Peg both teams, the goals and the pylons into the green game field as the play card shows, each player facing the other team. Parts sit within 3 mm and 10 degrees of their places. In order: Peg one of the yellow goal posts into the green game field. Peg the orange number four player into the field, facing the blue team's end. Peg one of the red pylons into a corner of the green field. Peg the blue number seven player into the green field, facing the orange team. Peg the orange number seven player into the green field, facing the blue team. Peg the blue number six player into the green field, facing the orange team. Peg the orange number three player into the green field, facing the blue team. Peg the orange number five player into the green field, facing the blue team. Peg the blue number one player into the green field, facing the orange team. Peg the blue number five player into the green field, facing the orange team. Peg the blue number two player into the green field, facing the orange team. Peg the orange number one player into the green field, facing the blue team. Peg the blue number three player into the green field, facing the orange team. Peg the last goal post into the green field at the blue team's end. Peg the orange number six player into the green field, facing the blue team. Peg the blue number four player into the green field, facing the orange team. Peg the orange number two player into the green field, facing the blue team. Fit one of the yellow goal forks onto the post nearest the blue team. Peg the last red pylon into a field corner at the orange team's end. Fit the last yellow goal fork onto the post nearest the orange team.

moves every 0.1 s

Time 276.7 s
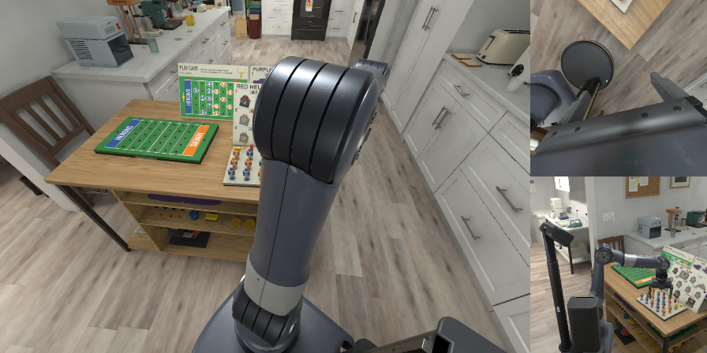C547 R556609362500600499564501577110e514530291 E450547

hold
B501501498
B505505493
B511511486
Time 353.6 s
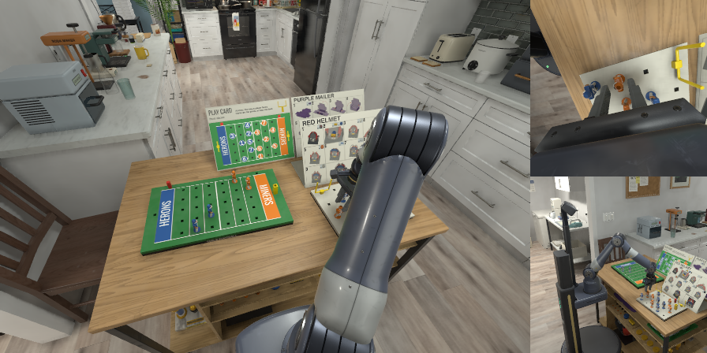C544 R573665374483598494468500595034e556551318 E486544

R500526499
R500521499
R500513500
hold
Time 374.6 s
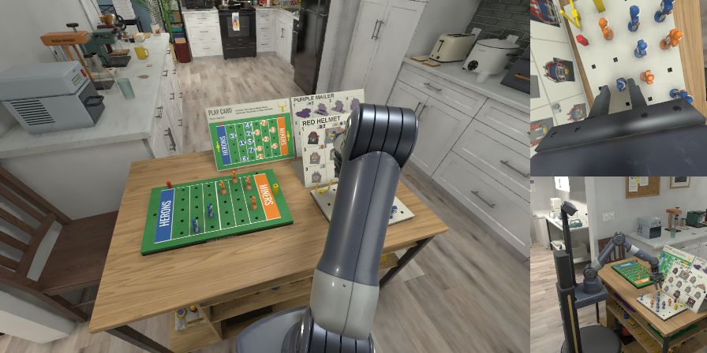C544 R584657394532594511533500405034e548551321 E486544

R500505499
R500512499
R501521500
R501527500
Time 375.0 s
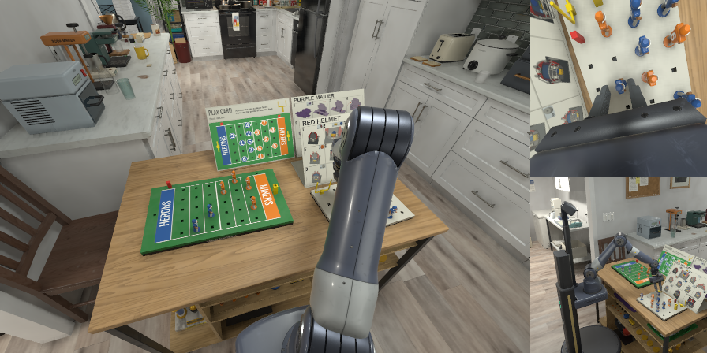C544 R585663395532594511532500405034e549553323 E486544

R500527500
R500523499
R500515499
R500508499
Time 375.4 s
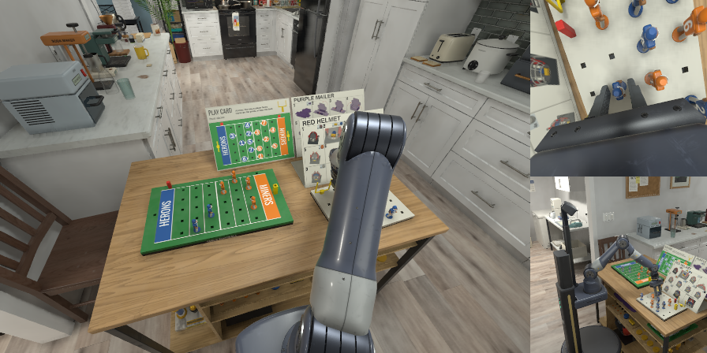C544 R585672395532594511532500405034e550558328 E486544

R500504499
hold
hold
R500498500500500500466
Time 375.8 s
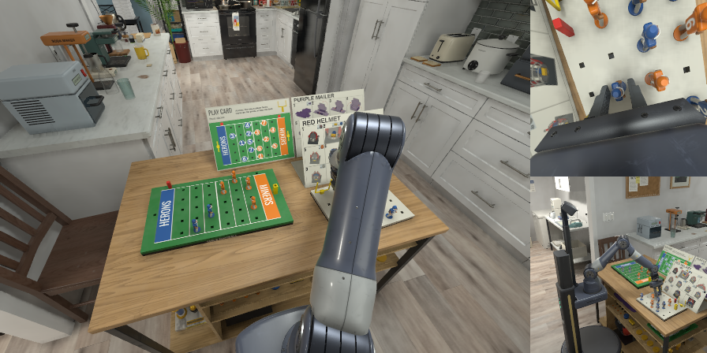C544 R585673394532594511533500405034e550558328 E486544

hold
hold
hold
R500500499
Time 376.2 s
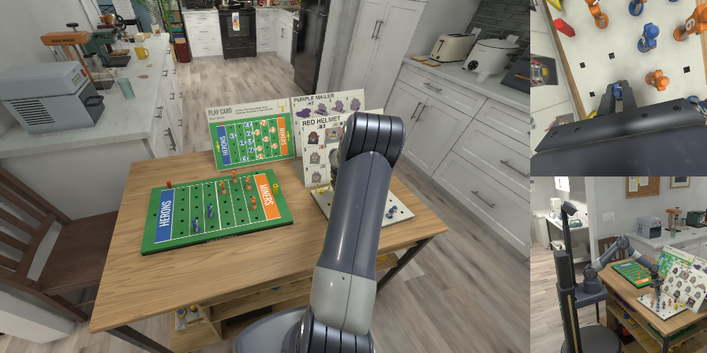C544 R584673395532594511533500405014e550558328 E486544

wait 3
R500496499
R500492499
R500485499
R499478499
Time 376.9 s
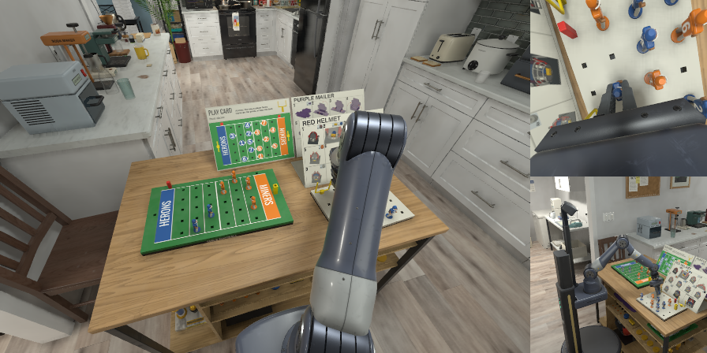C544 R584669394532594511532500405014e549557327 E486544

R494469499500497500500
R487464498499495501500
R471465497499491501500
R456470496498489502500
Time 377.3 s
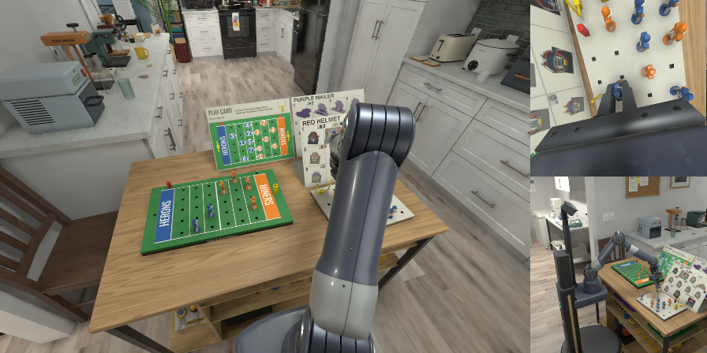C544 R578656394530594513540500408014e545549320 E486544

R445478496498487502500
R440487496498485502500
R438493496498484502500
R437497495498483503500
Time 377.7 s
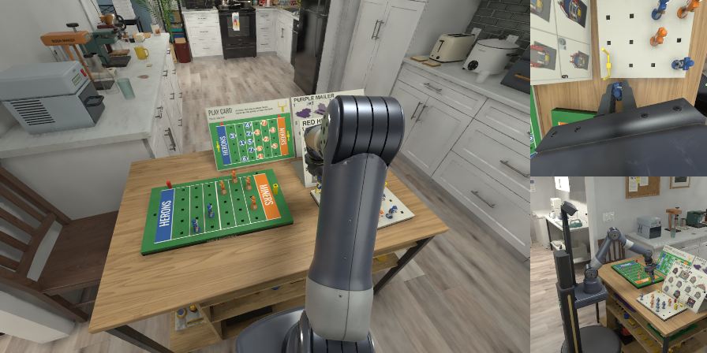C544 R553649393525595516559498419014e535544313 E486544

R437500495498482503500
R437500496499482502500
R437500496500482502500
R437499496500481502500
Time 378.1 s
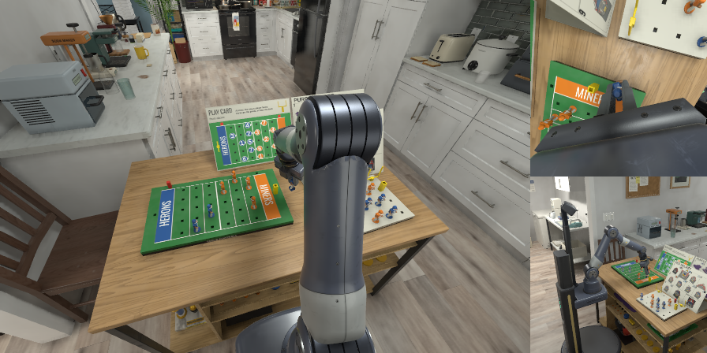C544 R526649391518596520578498437014e526542311 E486544

R436499495500480502500
R437500495500480502500
R437500496501480502500
R438499497501481501500
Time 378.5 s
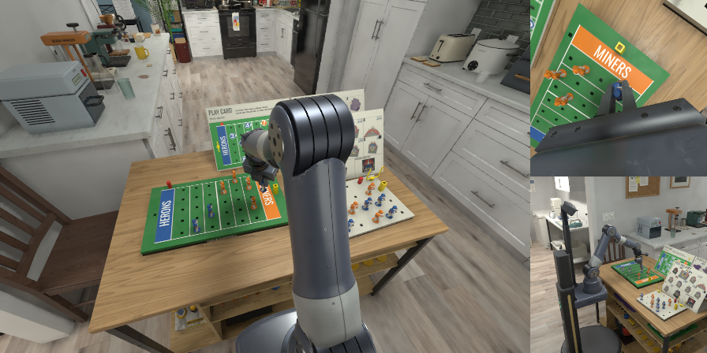C544 R498649389509597524593500463014e517543309 E486544

R437499496501481501500
R436500495502481501500
R437499496503482501500
R438500496503483501500
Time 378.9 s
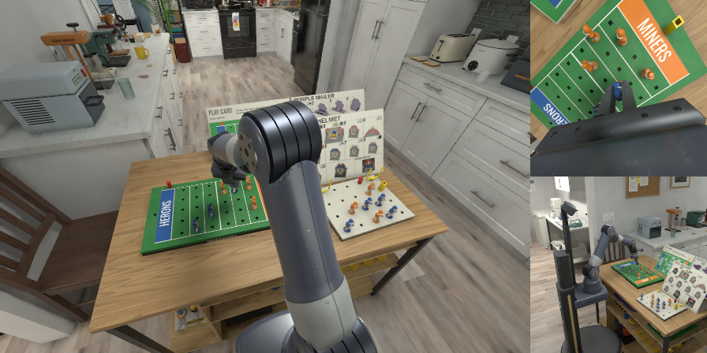C544 R470649387502596528600501491014e506546309 E486544

R438502496502483500500
R439506496502484500500
R442514496503486500500
R449521496503488500500
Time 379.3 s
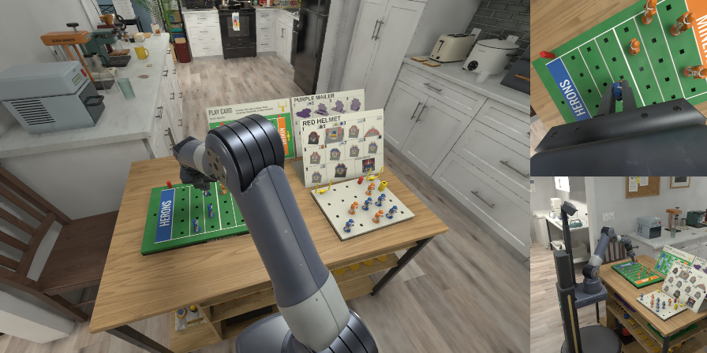C544 R444652385495595531599500514014e494552311 E486544

R465526497502491501500
R481527499502493501500
R493521500
R499513500501499500500
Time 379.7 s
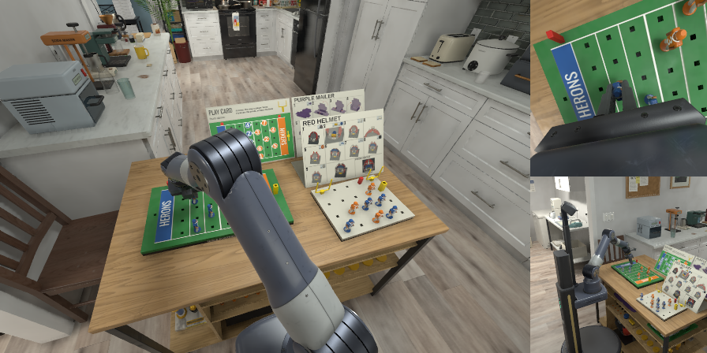C544 R433663384492594533597500524014e487559314 E486544

R501506499
hold
hold
hold
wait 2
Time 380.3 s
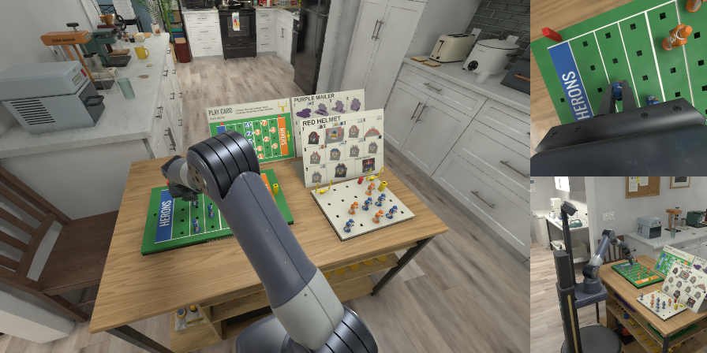C544 R433665384492594533597500525014e486560314 E486544

R502501501
R502504502
R502505501
R501505500
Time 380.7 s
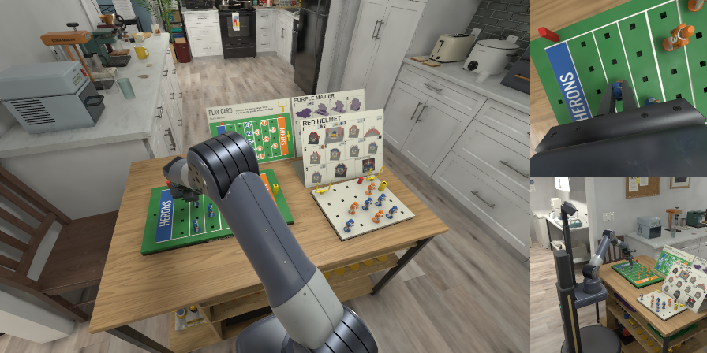C544 R433667385492594533597500525014e486561315 E486544

R501505499
R501506499
R501506499
R501506500
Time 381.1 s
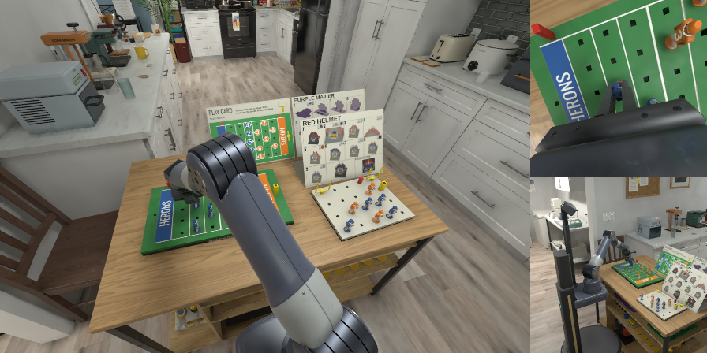C544 R433670385492594533597500525014e485563316 E486544

R501505500
R501504500
hold
hold
R501501499500500500515
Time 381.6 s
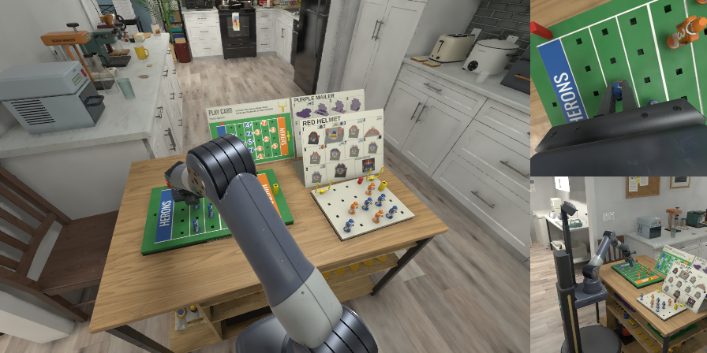C544 R433671385492594533597500525014e484564316 E486544

hold
hold
hold
hold
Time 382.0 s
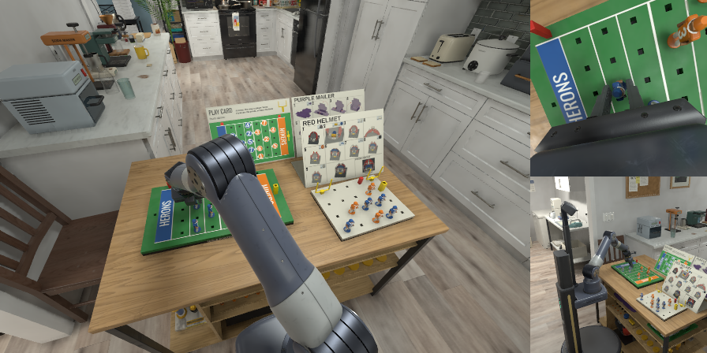C544 R433672385492594533597500525029e484564316 E486544

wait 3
R501493500
R501485499
R502472499
R505464499
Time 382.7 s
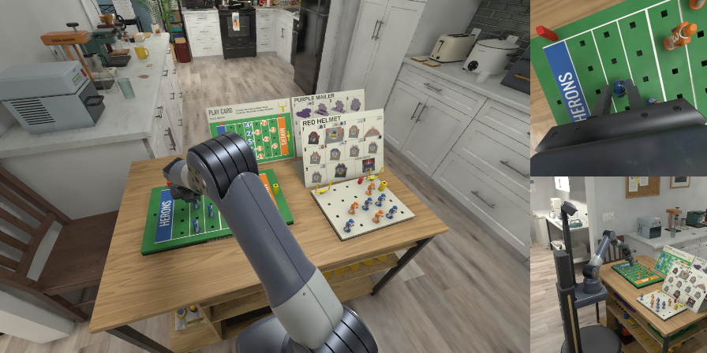C544 R433666385492594533597500525029e486561315 E486544

R520467500499503501500
R538477500499506501505
R554488501498508500500
R561496501498510500500
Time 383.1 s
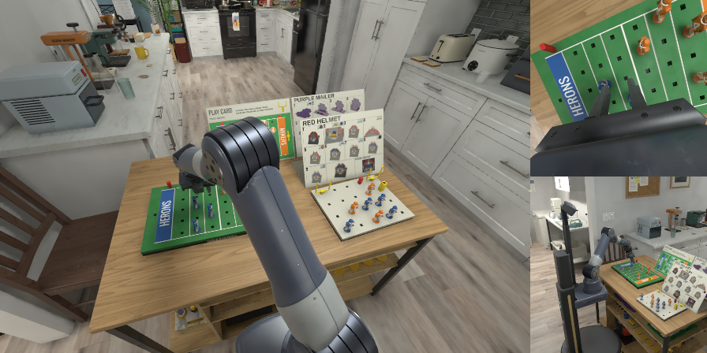C544 R447655385494594532598501517034e495552311 E486544

R565500501497512501500
R566500501497514500500
R565500501498514500500
R564500501498515500500
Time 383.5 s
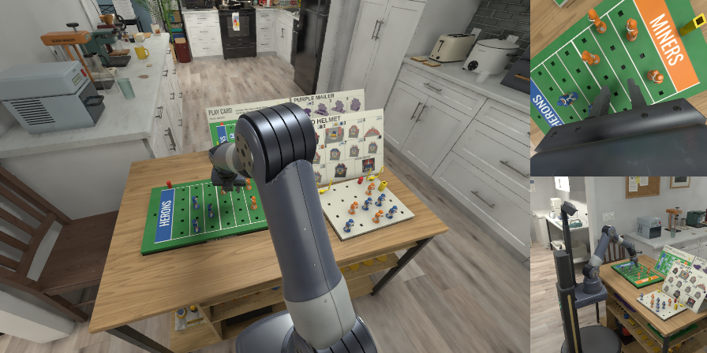C544 R475656386499596530600502498034e508546310 E486544

R565499501498516500500
R566499501498516499500
R565500500498516499500
R565500501498517499500
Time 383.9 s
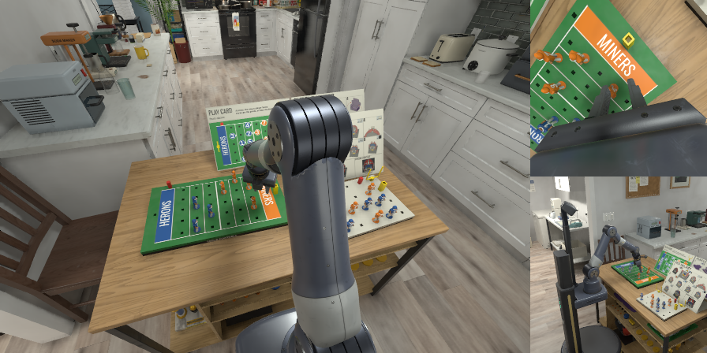C544 R503656387505596526597502475034e519543310 E486544

R566500501498518499500
R565499501499518499500
R565499501500518499500
R565499501500518498500
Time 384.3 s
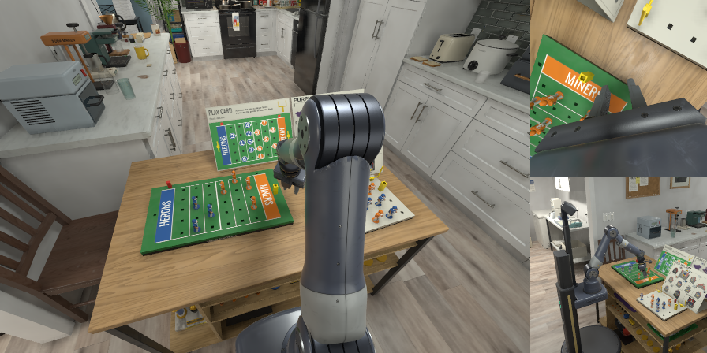C544 R531656387512597522587501450034e529542311 E486544

R565499501500518498500
R564499501500517498500
R566499501501517498500
R566500501501517498500
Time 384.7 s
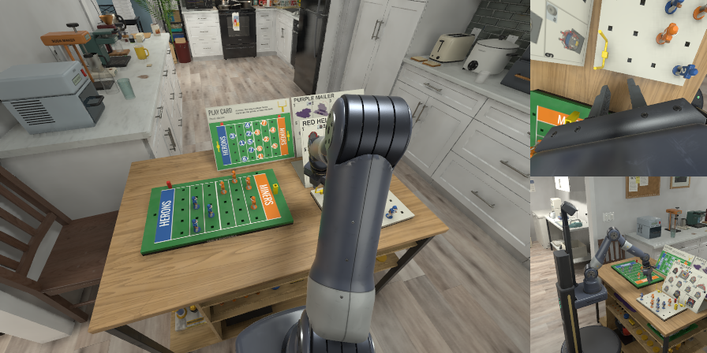C544 R558656388519596518571499429034e539544313 E486544

R565499501501516498500
R565499501501515497500
R564499501502515497500
R563499501502514497500
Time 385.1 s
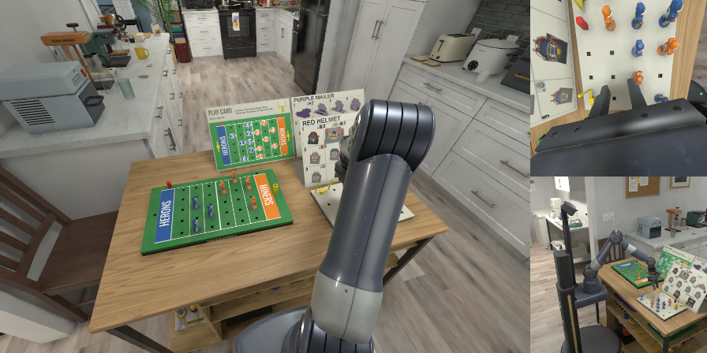C544 R587656389526596514552499415034e550548316 E486544

R563499501502513498500
R562500501502511498500
R554503501502509498500
R542507501501507498500
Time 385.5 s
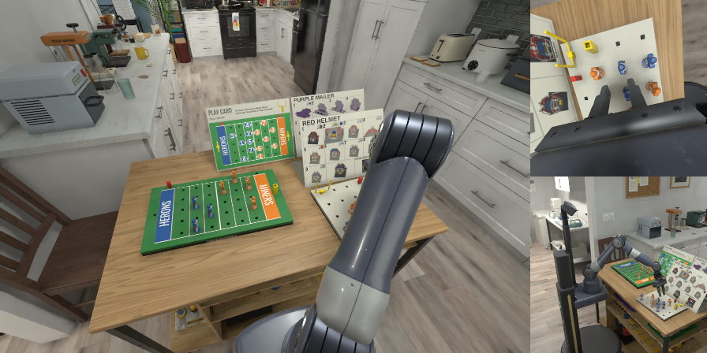C544 R610656389530595512538500408034e562554319 E486544

R525509501501505498500
R513508500
R504504500
hold
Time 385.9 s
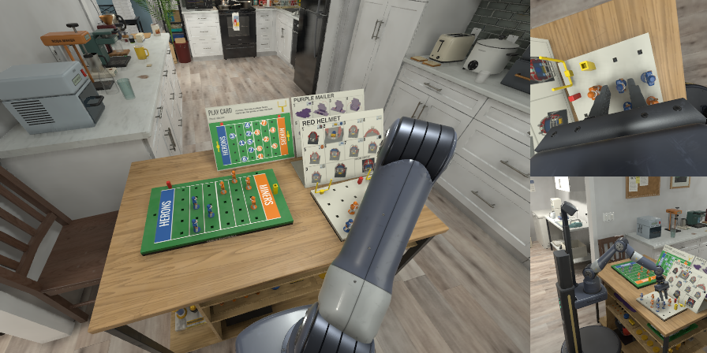C544 R620660390532594511532500405034e566558321 E486544

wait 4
R499499499
hold
R499499499
hold
hold
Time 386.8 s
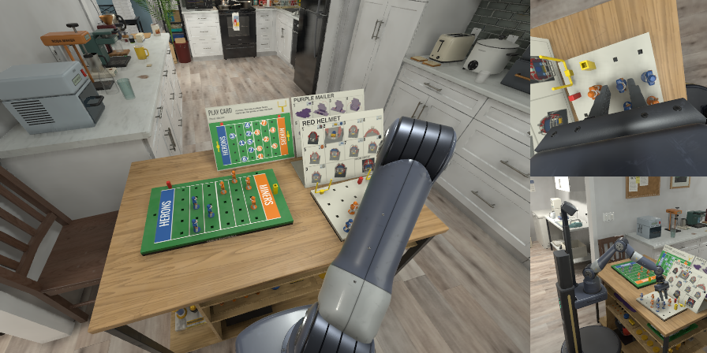C544 R620660390532594511533500405034e565557321 E486544

R499508499
R499517499
R499524500
R500526500
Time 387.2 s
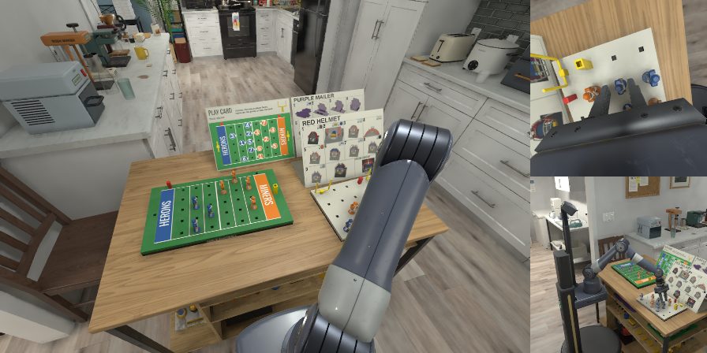C544 R619666390532594511533500405034e566560323 E486544

R500522499
R500513499
R500505499
hold
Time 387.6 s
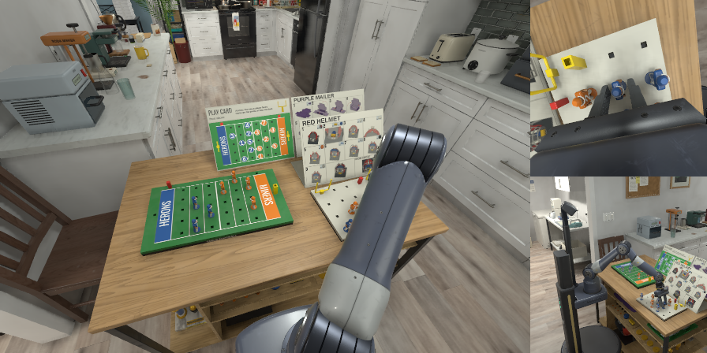C544 R619673390532594511533500405034e568563326 E486544

hold
R499499500500500500466
hold
hold
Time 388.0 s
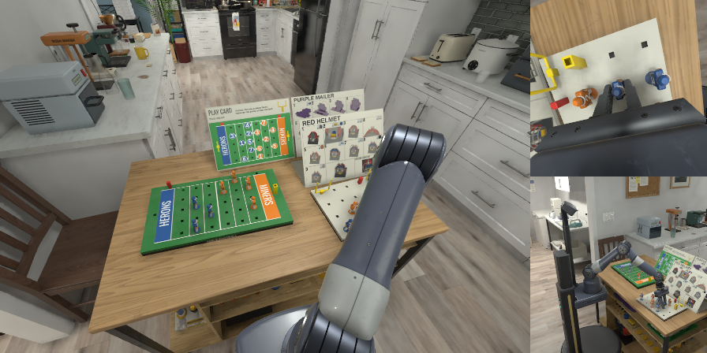C544 R619673390532594511533500405019e568563326 E486544

R500500499
hold
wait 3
R500496499
R500492499
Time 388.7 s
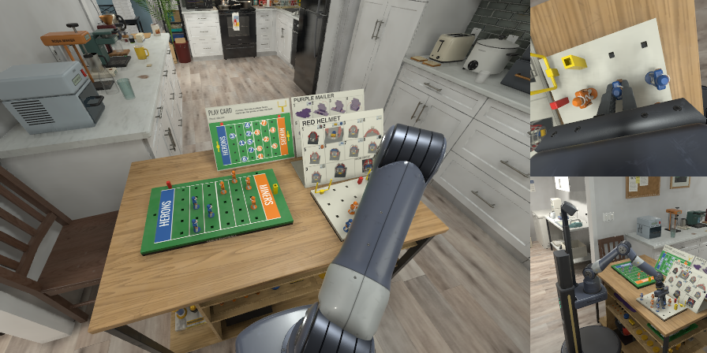C544 R619673390532594511533500405014e568563325 E486544

R500484499
R498476499
R493468499499498500500
R485463499499495501500
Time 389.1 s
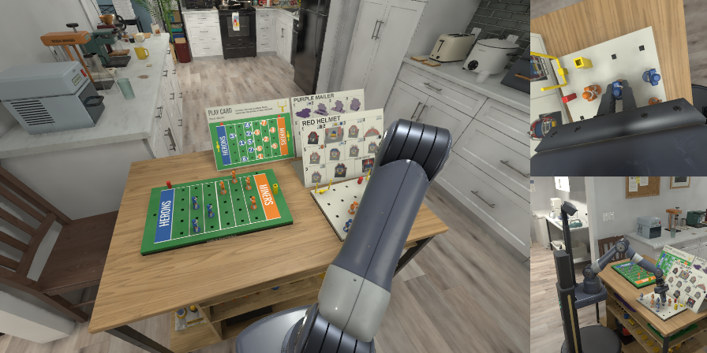C544 R618663390532594511534500406014e565558322 E486544

R469466499499492502500
R452471499498489502500
R441479499498488502500
R437487499498487502500
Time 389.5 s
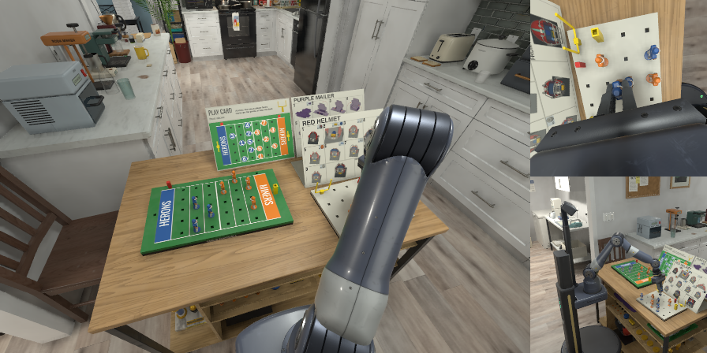C544 R600651390528595514547499412014e555549315 E486544

R435494499498486502500
R435498499499485502500
R434500499499484502500
R433500499499483503500
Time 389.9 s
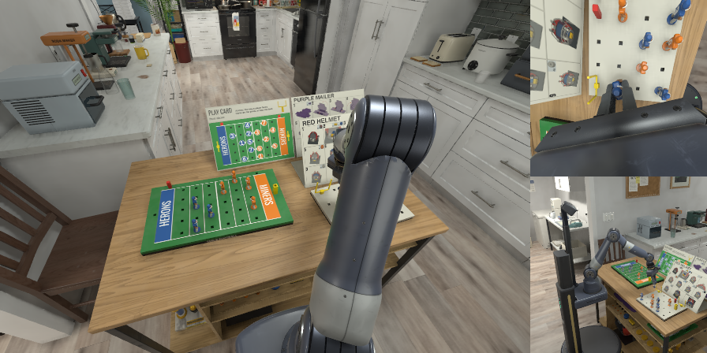C544 R572649389523596517566498425014e543543311 E486544

R433500499499483503500
R434500500499482502500
R433500500500482502500
R433500499500482502500
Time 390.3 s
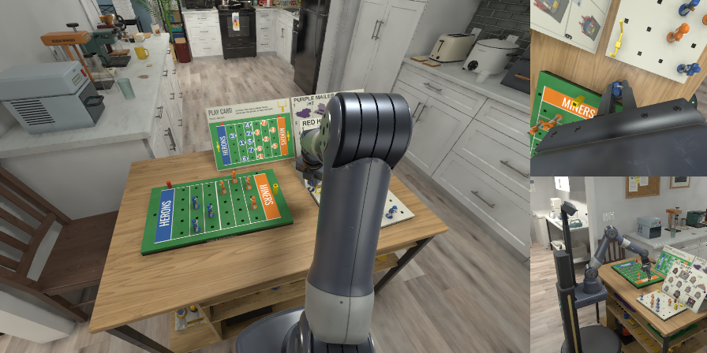C544 R547649389516597520581499442014e533541308 E486544

R433500499500482501500
R434500500501482501500
R434500500501482502500
R433499499501482502500
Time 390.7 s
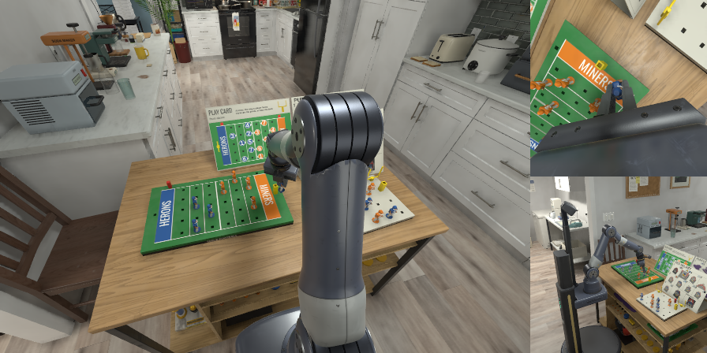C544 R515649389508597525595501468014e524541307 E486544

R433499499502482501500
R435499500503483500500
R435500500502483500500
R434500500502484501500
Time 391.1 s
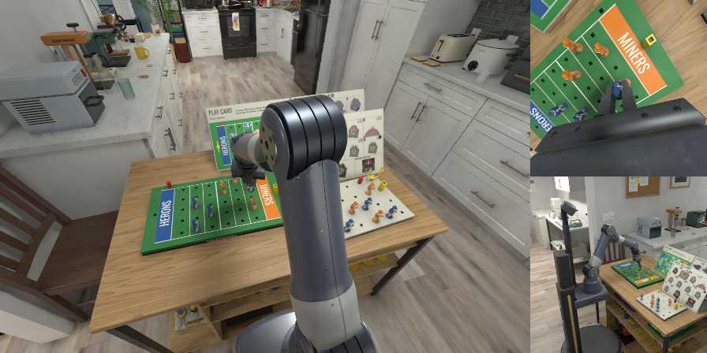C544 R486649388501596529600501494014e513543308 E486544

R435502499503485501500
R436505499503486500500
R440513500503488500500
R445521500502489500500
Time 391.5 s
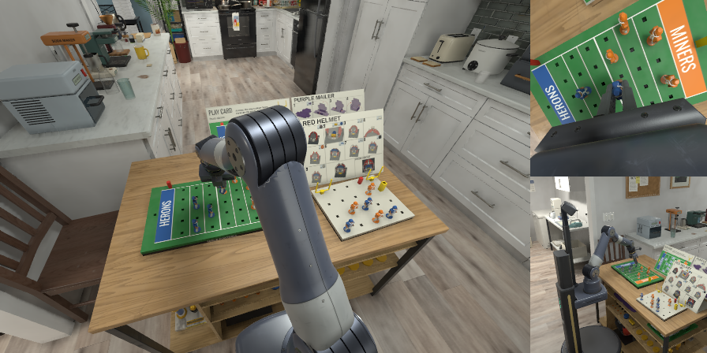C544 R458652388495595532599500514014e501549311 E486544

R461527499502491500500
R478528500502493501500
R492522500
R499514500
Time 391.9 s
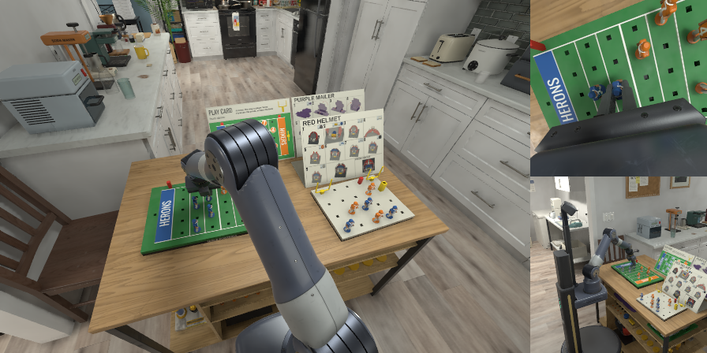C544 R447663388492594533597500524014e493556315 E486544

R501506499500500500500
hold
hold
hold
R502499500
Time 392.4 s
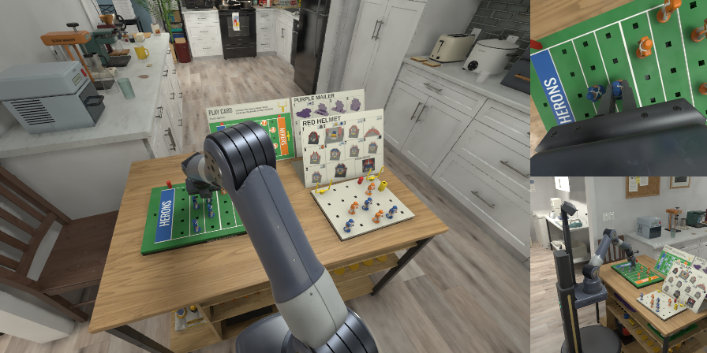C544 R446665388492594533597500525014e493557316 E486544

R503499500
hold
hold
hold
R501503499
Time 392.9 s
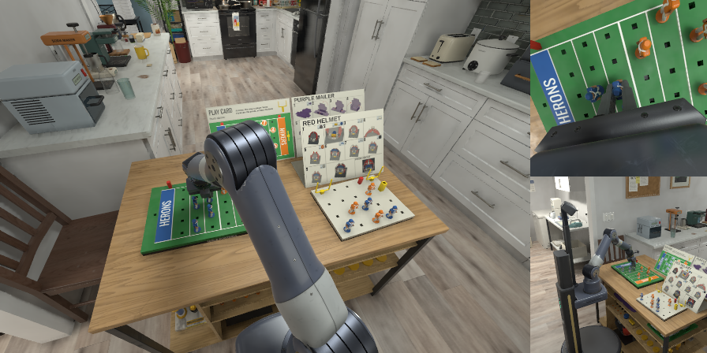C544 R447665388492594533597500524014e493557316 E486544

R501506499
R501508499
R501507499
R501507499
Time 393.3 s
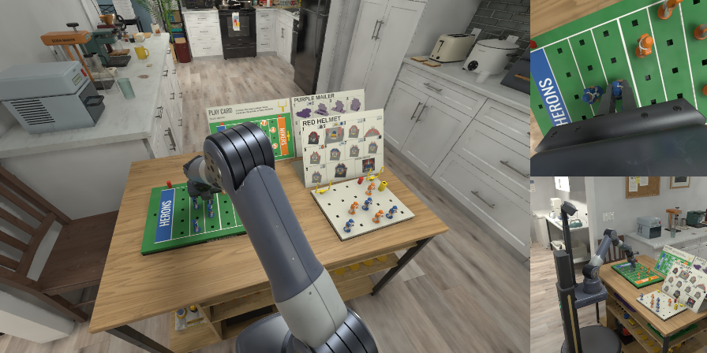C544 R447668388492594533597500524014e492558317 E486544

R501507500
R501506500
R501505499
hold
